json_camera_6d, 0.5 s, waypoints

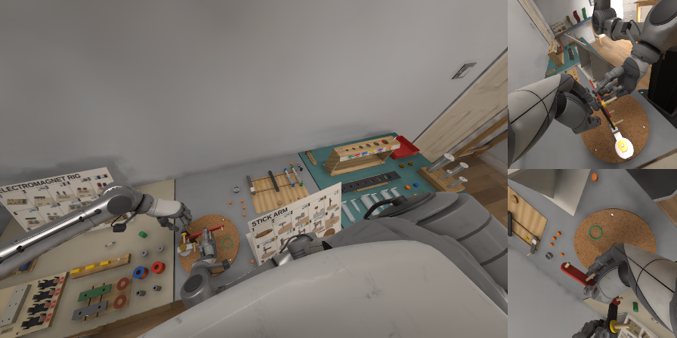R -187 252 670, -31 -72 63, 10 63 77, 14, tips 16 36 134, 26 66 135, 6 66 135, -11 47 60. L -277 219 635, 6 76 65, -96 21 -16, 11, tips 16 -37 134, 25 -64 135, 7 -64 135, -11 -65 131. Base. Head -24 52. Camera 851, 0 -61 -79
{"right": {"position": [-0.187, 0.252, 0.670], "rotation": [0.946, -0.299, 0.126, 0.098, 0.631, 0.769], "gripper": 0.014, "thumb": [0.016, 0.036, 0.134], "index": [0.026, 0.066, 0.135], "middle": [0.006, 0.066, 0.135], "ring": [-0.011, 0.047, 0.060]}, "left": {"position": [-0.277, 0.219, 0.635], "rotation": [0.260, 0.615, -0.744, -0.964, 0.212, -0.162], "gripper": 0.011, "thumb": [0.016, -0.037, 0.134], "index": [0.025, -0.064, 0.135], "middle": [0.007, -0.064, 0.135], "ring": [-0.011, -0.065, 0.131]}, "base": [0.000, 0.000, 0.000], "head": [-0.420, 0.908]}

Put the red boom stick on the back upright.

{"right": {"position": [-0.186, 0.255, 0.672], "rotation": [0.949, -0.268, 0.168, 0.047, 0.643, 0.765], "gripper": 0.000, "thumb": [0.014, 0.066, 0.122], "index": [0.023, 0.050, 0.129], "middle": [0.006, 0.053, 0.129], "ring": [-0.011, 0.047, 0.060]}, "left": {"position": [-0.277, 0.220, 0.635], "rotation": [0.260, 0.615, -0.744, -0.964, 0.211, -0.163], "gripper": 0.011, "thumb": [0.017, -0.037, 0.134], "index": [0.025, -0.064, 0.136], "middle": [0.007, -0.064, 0.135], "ring": [-0.011, -0.065, 0.131]}, "base": [0.000, 0.000, 0.001], "head": [-0.421, 0.908]}
